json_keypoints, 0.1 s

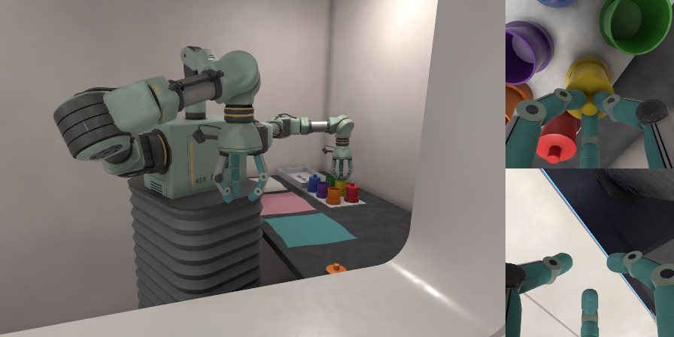R 382 -131 1169, 0 0 -100, 0 100 0, 39, tips 0 -28 146, 24 14 146, -24 14 146. L 48 760 973, 2 3 -100, -59 81 1, 10, tips 0 13 146, 12 -6 146, -11 -6 146. Base. Camera 919 -583 1396, -72 65 -24, 67 74 1
{"right": {"points": [381.9, -131.2, 1289.3, 381.5, -161.0, 1169.3, 381.6, -101.5, 1169.3], "thumb": [0.0, -27.9, 146.4], "index": [23.9, 13.9, 146.1], "middle": [-23.9, 13.9, 146.1]}, "left": {"points": [45.0, 757.0, 1093.1, 38.8, 772.5, 973.3, 56.5, 748.1, 973.0], "thumb": [0.0, 12.9, 146.2], "index": [11.8, -6.0, 146.3], "middle": [-11.4, -6.5, 145.5]}, "base": [0.0, 0.0, 0.000]}

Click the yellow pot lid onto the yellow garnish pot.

{"right": {"thumb": [0.0, -28.0, 146.4], "index": [24.3, 14.0, 146.2], "middle": [-24.3, 14.0, 146.2]}, "left": {"points": [45.1, 757.0, 1085.9, 42.0, 768.3, 966.0, 53.7, 752.1, 965.9], "thumb": [0.0, 0.6, 140.1], "index": [-4.2, 5.5, 135.7], "middle": [2.7, 1.8, 136.6]}}
